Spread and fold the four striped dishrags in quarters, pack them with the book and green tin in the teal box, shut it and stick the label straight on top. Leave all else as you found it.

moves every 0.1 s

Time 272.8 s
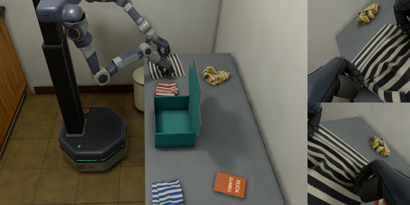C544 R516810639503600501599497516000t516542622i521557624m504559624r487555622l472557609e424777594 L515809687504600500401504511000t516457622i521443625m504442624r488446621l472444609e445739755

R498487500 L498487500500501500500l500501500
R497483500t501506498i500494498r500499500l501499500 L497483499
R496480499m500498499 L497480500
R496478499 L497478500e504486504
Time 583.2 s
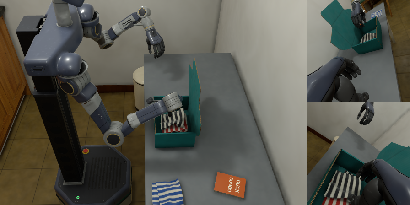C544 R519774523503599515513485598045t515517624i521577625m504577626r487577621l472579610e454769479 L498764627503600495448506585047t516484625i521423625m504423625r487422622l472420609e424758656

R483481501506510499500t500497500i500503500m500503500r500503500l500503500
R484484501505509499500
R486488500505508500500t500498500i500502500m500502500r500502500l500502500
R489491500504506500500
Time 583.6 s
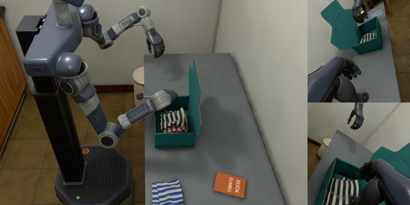C544 R512767524507597522527477593050t515514624i521580625m504580626r487580621l472582610e448773480 L498764627503600495448506585047t516484625i521423625m504423625r487422622l472420609e424758656

R492493500503505499500t500499500
hold
R498499499
hold
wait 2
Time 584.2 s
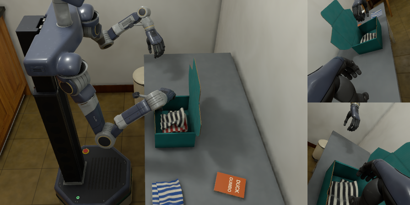C544 R511765525509597524531474592052t515514624i521580625m504581626r487581621l472583610e445774481 L498764627503600495448506585047t516484625i521423625m504423625r487422622l472420609e424758656

B501494500
B502482500
B503469500
B504459501
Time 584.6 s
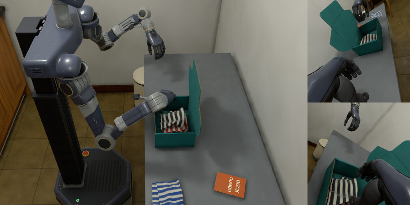C544 R511765519509597524531475592052t515514624i521580625m504581626r487581621l472583610e446774474 L499764622503600494448507585047t516484625i521423625m504423625r487422622l472420609e425758649

B505450501
B506443501
B506439500
B506439501
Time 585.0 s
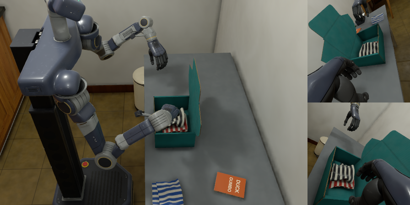C544 R515765493509597524530474592052t515514624i521580625m504581626r487581621l472583610e449774450 L502764596503600495448506585047t516484625i521423625m504423625r487422622l472420609e428758624

B506440501
B506444501
B505450500
B504458500
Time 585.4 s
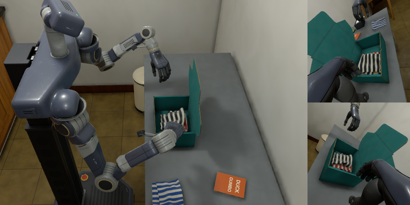C544 R518765468509597525530474592052t515514624i521580625m504581626r487581621l472583610e453774425 L505764570503600495448506585047t516484625i521423625m504423625r487422622l472420609e431758599

B503468500
B502480501
hold
hold
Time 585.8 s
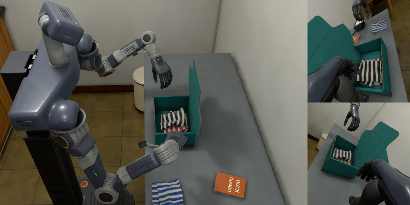C544 R519765458509596525530474592052t515514624i521580625m504581626r487581621l472583610e454774415 L506763560503600495447505585047t516484625i521423625m504423625r487422622l472420609e432758589

hold
hold
hold
hold
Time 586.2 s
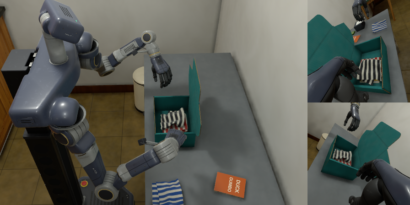C544 R519765460509597524530474592052t515514624i521580625m504581626r487581621l472583610e454774416 L506764562503600495447506585047t516484625i521423625m504423625r487422622l472420609e432758590

R499500502500499500500
R500499509500498500500t500499500
R500499514500497500500
R501500517500496500500i500501500r500501500
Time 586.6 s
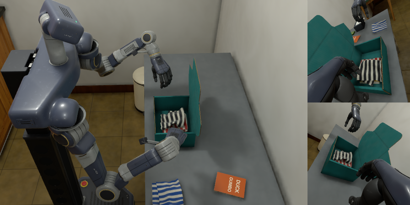C544 R519765463508597525527474593052t515513624i521580625m504581626r487581621l472583610e455773416 L506764562503600495447506585047t516484625i521423625m504423625r487422622l472420609e432758590

R501500520501496500500
R501500524501495500500t500499500i500501500m500501500l501501500
R502500527500494500500i500501500
R503500529500494500500i500501500r500501500l500501500
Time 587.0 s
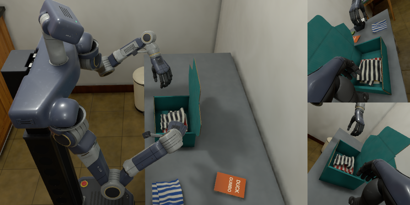C544 R520766473505597525520474594054t515512624i521581625m503581626r487582621l473584610e460772418 L506764562503600495447506585047t516484625i521423625m504423625r487422622l472420609e432758590

R503500530501494500500
R502501529501494499500t500499500i500501500m501501500l500501500
R501501528501495499500
R502501528502496500500i500501500r500501500
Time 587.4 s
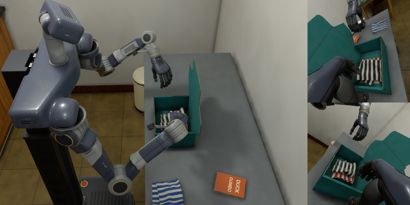C544 R522766487503596526512473596055t515512624i521582625m504582626r487583621l472585610e465769421 L506764562503600495447506585047t516484625i521423625m504423625r487422622l472420609e432758590

R502502528502496500500m500501500
R502503527501495500500
R502506528501495500500
R502510528502496499500
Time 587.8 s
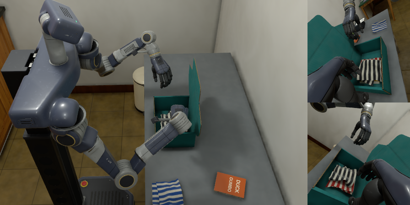C544 R523768500501596528505472596056t515511624i521583625m504583626r487583621l473585610e470766426 L506764562503600495447506585047t516484625i521423625m504423625r487422622l472420609e432758590

R502513528502496499500
R502515527502496500500
R502517525
R501519522501498499500
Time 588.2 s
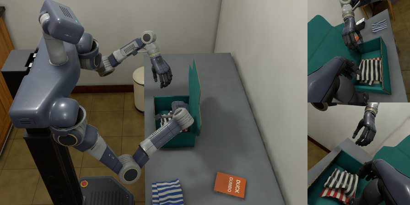C544 R525775513499595530500470595056t515511624i521583625m504583626r487583621l473585610e472765431 L506764562503600495447506585047t516484625i521423625m504423625r487422622l472420609e432758590

R500521519
R499521516
R499524513501500500500
R499527510
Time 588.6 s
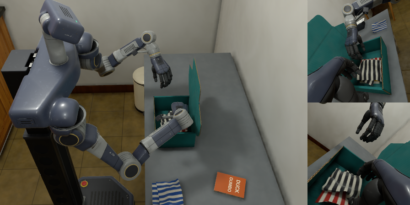C544 R525785521499595531498469595056t515511624i521583625m504583626r487583621l473585610e471766434 L506764562503600495447506585047t516484625i521423625m504423625r487422622l472420609e432758590

R499527507
R499524505
R499520503
R499517501
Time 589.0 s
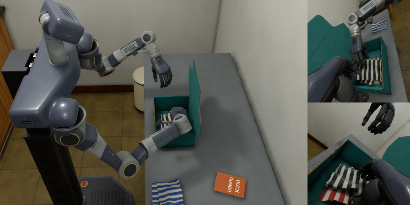C544 R525796524499595531498469595056t515511624i521583625m504583626r487583621l473585610e469767436 L506764562503600495447506585047t516484625i521423625m504423625r487422622l472420609e432758590

R499513499
R499508499
R499504499
hold
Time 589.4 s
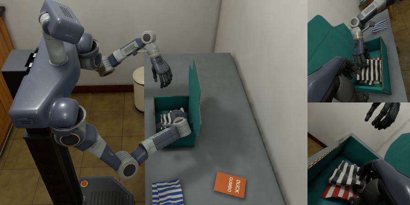C544 R525801524499595531498469595056t515511624i521583625m504583626r487583621l473585610e469768437 L506764562503600495447506585047t516484625i521423625m504423625r487422622l472420609e432758590

R499499499
hold
Rt500501500r500498500l500498500
R499499500t501506500i500497500m500498500
R499500501t500504500i500496500m500496500r500497500
R499501502t500503500i500495500m500495500r500496500l500497500
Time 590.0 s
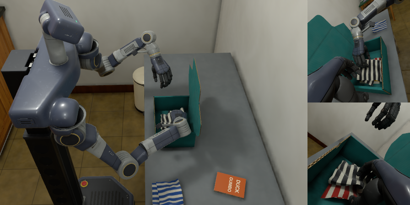C544 R525801524499595531498469595050t515515624i521580625m504581626r487581621l473583610e469767437 L506764562503600495447506585047t516484625i521423625m504423625r487422622l472420609e432758590

R499500502t500504500i500498500m500498500r500494500l500494500
R499500502t500502500i500497500m500497500r500497500l500499500
R499501502t500504500i500495500m500494500r500495500l500497500
R499501502t500504500r500495500l500497499
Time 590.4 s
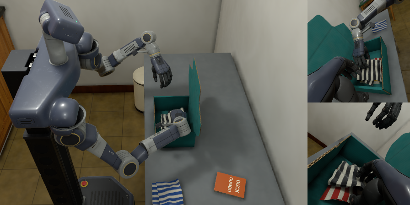C544 R525802525499595531498469595043t515518624i521576625m504576626r487576621l473580610e469767438 L506764562503600495447506585047t516484625i521423625m504423625r487422622l472420609e432758590

R499500502i500495500m500494500l500493499
R499500502t500504500i500495500m500494500r500495500l500496500
R498500501t500508500i500495500m500494500r500495500l500495500
R498500501t500504500i500495500m500494500r500495500l500495500
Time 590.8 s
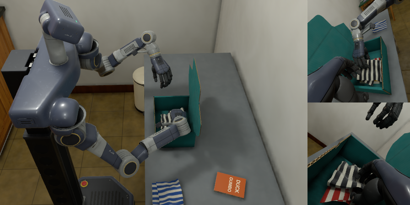C544 R525802526499595531498469595030t515524624i521569625m504568626r487569621l472573609e469767438 L506764562503600495447506585047t516484625i521423625m504423625r487422622l472420609e432758590

R498501502t500507500i500495500m500494500r500495500l500491500
R499501503t500504500i500495500m500494500r500495500l500495500
R499501502t500508500i500495500m500494500r500495500l500495500
R499501502t500504500i500495500m500494500r500495500l500495500
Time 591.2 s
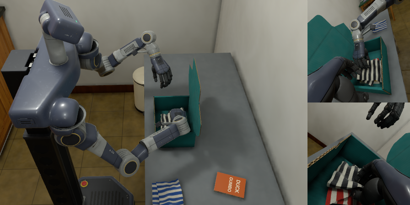C544 R525803528499595531498469595017t515530625i521563625m504561626r487563621l472565609e470767439 L506764562503600495447506585047t516484625i521423625m504423625r487422622l472420609e432758590

R499500502t500505500i500495500m500494499r500495500l500495500
R499500501t500505500i500495500m500494499r500495500l500495500
R498500501t500505500i500495500m500494500r500495500l500495500
Rt500505500i500495500r500495500l500495500
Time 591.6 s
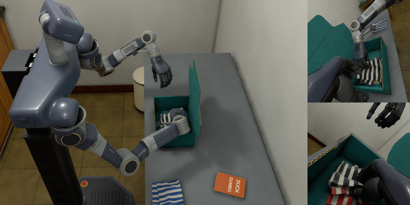C544 R525803529499595531498469595004t515536625i521557626m504554626r487557621l472558609e470767440 L506764562503600495447506585047t516484625i521423625m504423625r487422622l472420609e432758590

Rt500505500i500494500m500495500r500495500l500495500
Rt500507499i500494499m500494499r500495500l500495500
Rt500509499i500493499m500494499r500495500l501495500
Rt500505498i500493498r500495500l501495500
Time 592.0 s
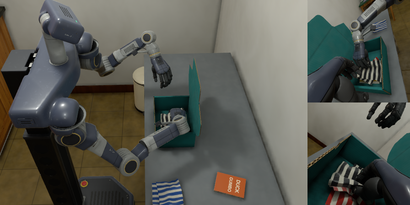C544 R525803529499595531498469595002t515536626i522554626m504552627r487550622l472552609e470767440 L506764562503600495447506585047t516484625i521423625m504423625r487422622l472420609e432758590

Rt500513496i499493498m500495497
Rt501520493i498490496m500493496
Rt502526491i498488495m501492495
hold
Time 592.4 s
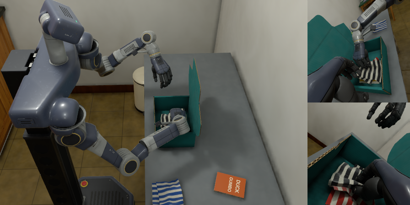C544 R525803529499595531498469595001t515537626i521553626m504552627r487547622l473549609e470767440 L506764562503600495447506585047t516484625i521423625m504423625r487422622l472420609e432758590

hold
hold
R500497499
R499494499499500500500
R499491500498500500500
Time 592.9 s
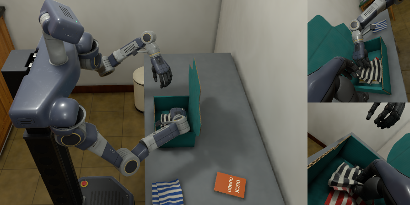C544 R525802529499595531498469595001t515537626i521553626m505552627r487547622l473548609e470766440 L506764562503600495447506585047t516484625i521423625m504423625r487422622l472420609e432758590

R499488500498500500500
R499486501498500500500e508494499
R499486501498500499500
R499486502498500499500
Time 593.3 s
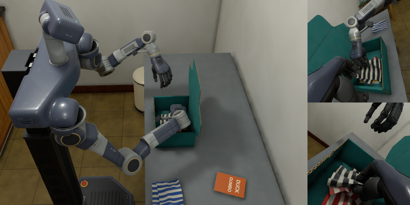C544 R525797530500596528498472596001t515537626i521554626m505552627r487547622l473548609e472765439 L506764562503600495447506585047t516484625i521423625m504423625r487422622l472420609e432758590

R499486503498500500500
R499485504498500500500
R499486504498500500500
R499487505498500500500
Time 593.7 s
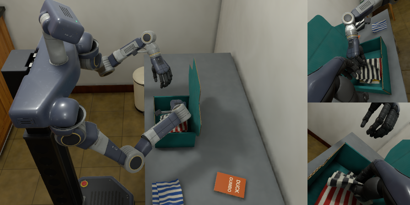C544 R525791531500597524498476597001t515537626i521554626m505552627r487547622l473548609e475762441 L506764562503600495447506585047t516484625i521423625m504423625r487422622l472420609e432758590

R499487506498500500500
R498488506498500500500
R499488505m500491496
R499491504499500500500
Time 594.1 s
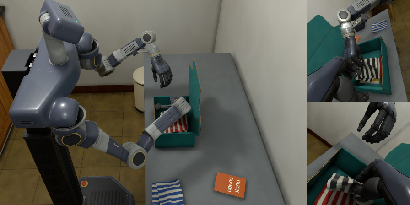C544 R525786534499598522498478598001t515537626i521553626m505552627r487547622l473548609e478759443 L506764562503600495447506585047t516484625i521423625m504423625r487422622l472420609e432758590

R499494502
R499497501
R499498500
hold
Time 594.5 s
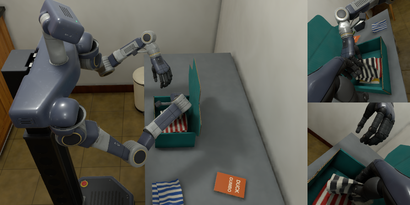C544 R525784535499598521498479598001t515537626i521553626m504552627r487547622l473548609e479758444 L506764562503600495447506585047t516484625i521423625m504423625r487422622l472420609e432758590

hold
hold
R498497499
R498494499499500500500
R498490498
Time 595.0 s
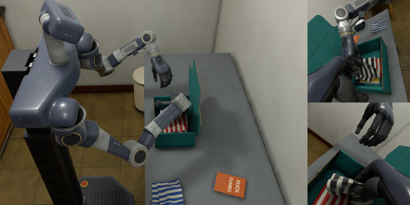C544 R524783535499598520498480598001t515537626i521553626m504552627r487547622l473548609e479758444 L506764562503600495447506585047t516484625i521423625m504423625r487422622l472420609e432758590

R498487499499500500500
R498485499
R497483499499501499500
R497482498499502500500
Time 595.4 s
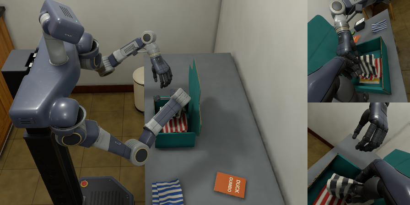C544 R524776535500598519499481598001t515537626i521553626m504552627r487547622l473548609e480756444 L506764562503600495447506585047t516484625i521423625m504423625r487422622l472420609e432758590

R496481498499502500500
R496481498499502500500
R497482497499502500500
R497482496499502500500
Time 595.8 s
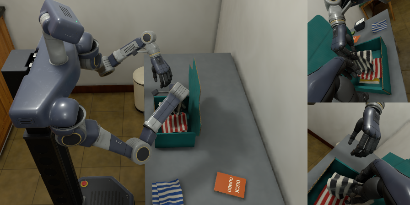C544 R523768534500599517502483599001t515537626i521553626m504552627r487547622l473548609e482754444 L506764562503600495447506585047t516484625i521423625m504423625r487422622l472420609e432758590

R497482496499502500500
R496482495499503500500
R496482494499504500500
R497482493499504500500
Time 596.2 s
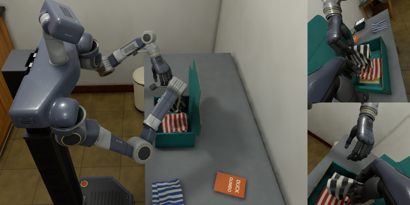C544 R521760532501599515507484599001t515537626i521553626m504552627r487547622l473548609e484753444 L506764562503600495447506585047t516484625i521423625m504423625r487422622l472420609e432758590

R497482492499504500500
R497483491499505500500
R496483491500505500500
R496484490500505500500e504496495
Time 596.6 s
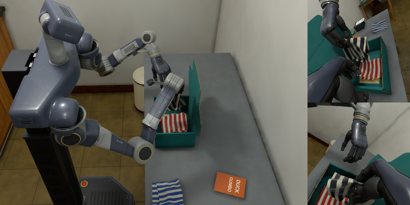C544 R520753529502599515515485598001t515537626i521553626m504552627r487547622l473548609e485751443 L506764562503600495447506585047t516484625i521423625m504423625r487422622l472420609e432758590

R497485490499505500500e505495495
R497486491499505500500
R497488492500504500500
R497491493500503500500
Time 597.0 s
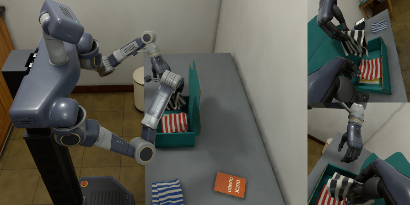C544 R520748525503599514521486597001t515537626i521553626m504552627r487547622l473548609e486750441 L506764562503600495447506585047t516484625i521423625m504423625r487422622l472420609e432758590

R498494495500503500500
R499497497
hold
hold
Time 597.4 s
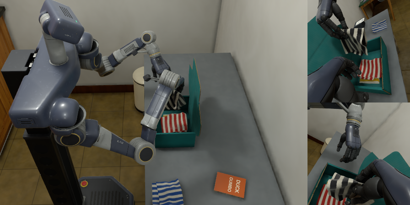C544 R520747525504599514523486596001t515537626i521553626m504552627r487547622l473548609e486750441 L506764562503600495447506585047t516484625i521423625m504423625r487422622l472420609e432758590

hold
hold
hold
hold
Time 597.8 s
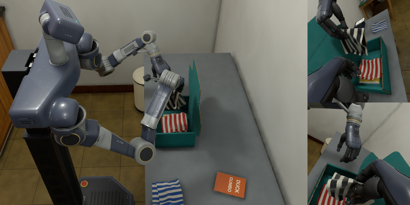C544 R520747525503599513523486596001t515537626i521553626m504552627r487547622l473548609e486750441 L506764562503600495447506585047t516484625i521423625m504423625r487422622l472420609e432758590

hold
B500502500
B499507500
B499512500
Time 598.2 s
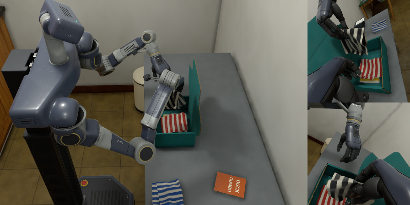C544 R519747526503599514523486596001t515537626i521553626m504552627r487547622l473548609e486750442 L506764563503600495447506585047t516484625i521423625m504423625r487422622l472420609e432758591

B498518500
B498524501
B497530501
B497535500
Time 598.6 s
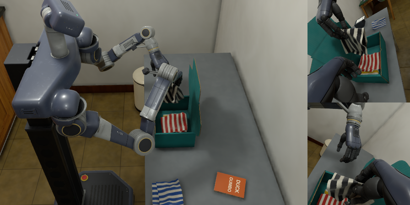C544 R518747538503599514523486596001t515537626i521553626m504552627r487547622l473548609e485750452 L504764575503600495447506585047t516484625i521423625m504423625r487422622l472420609e430758601

B496539500
B496544501
B496548501
B495552500
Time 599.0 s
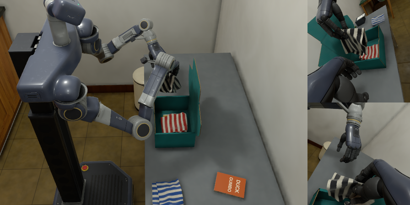C544 R515747558503599514523486596001t515537626i521553626m504552627r487547622l473548609e483750472 L502764595503600495447506585047t516484625i521423625m504423625r487422622l472420609e428758620

B495555500
B495558501
B494560501
R499499499 B494562501
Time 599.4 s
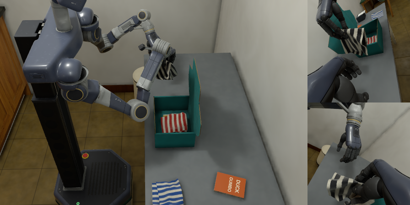C544 R512747585503599514523486596001t515537626i521553626m504552627r487547622l473548609e480750498 L498764622503600495447506585047t516484625i521423625m504423625r487422622l472420609e424758646

B494563501
B494564501
B494564500
B494563500
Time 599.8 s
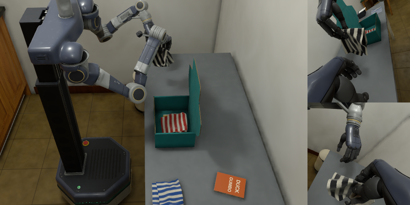C544 R508747614503599513523486596001t515537626i521553626m504552627r487547622l473548609e476750526 L495764651503600495447506584047t516484625i521423625m504423625r487422622l472420609e420758675

B494562501
B494561501
B495559501
B495556501
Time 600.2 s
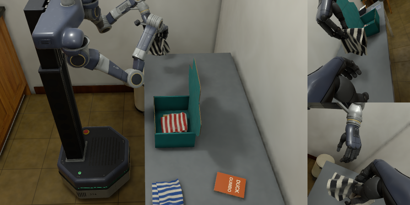C544 R505746641503599513522486596001t515537626i521553626m504552627r487547622l473548609e473750553 L491764678503600495447506584047t516484625i521423625m504423625r487422622l472420609e417758702

B495553501
B495550500
B496546500
B496541500
